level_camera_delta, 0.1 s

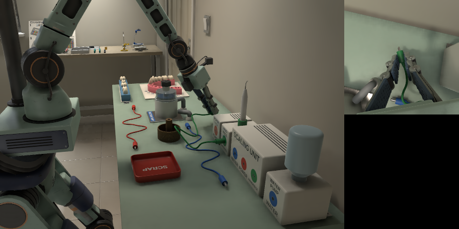R 149 388 1086, 48 85 20, 60 -16 -78, 14. Base. Camera 450, 0 35 94, 100 0 0

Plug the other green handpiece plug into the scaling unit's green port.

R501493500500500500486 B500500500
